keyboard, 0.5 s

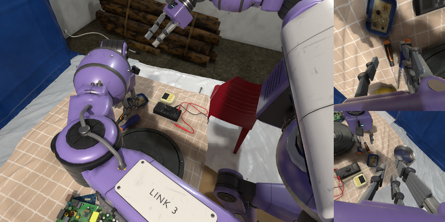R -15 380 713, -63 71 -32, -45 0 89, 22. L -130 552 481, 0 100 0, 88 0 -47, 62. Camera 608, 7 76 65, 100 -9 0

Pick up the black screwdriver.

L> f27 x34
